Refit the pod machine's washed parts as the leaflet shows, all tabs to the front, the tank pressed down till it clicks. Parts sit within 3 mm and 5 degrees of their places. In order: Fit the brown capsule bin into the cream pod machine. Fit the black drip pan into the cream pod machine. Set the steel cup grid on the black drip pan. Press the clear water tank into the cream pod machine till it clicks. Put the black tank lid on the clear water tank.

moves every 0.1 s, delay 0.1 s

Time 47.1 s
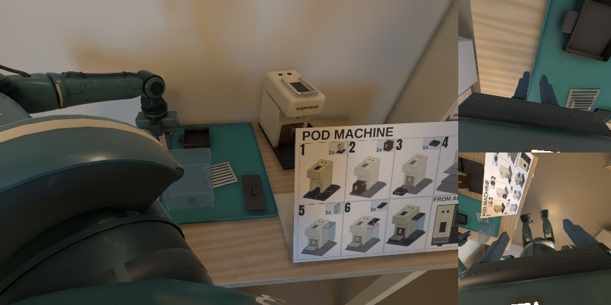C541 R583491282500600500563500422110e570472218 L451612388499600500600501506023e407538330 E550541

L499520497
L499518498500499499500
L499516499
L500514500
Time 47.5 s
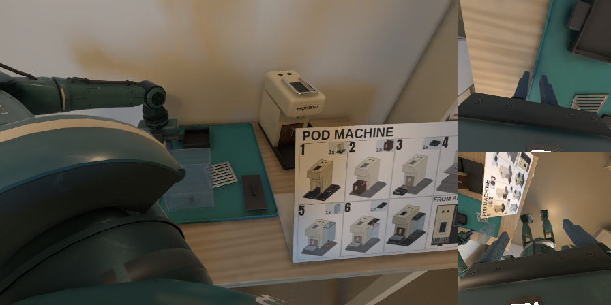C542 R583491282500600500563500422110e570472218 L450619387500600500600500506023e407537331 E550541

L501510500
L500507500
L500504500
hold
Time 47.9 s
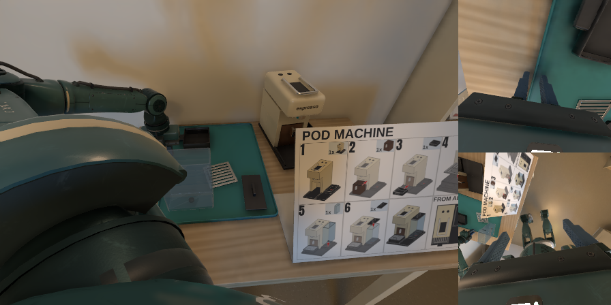C541 R583491282500600500563500422110e570472218 L450624387500600500600500507023e409538333 E550541

hold
L500500500501500500478
hold
hold
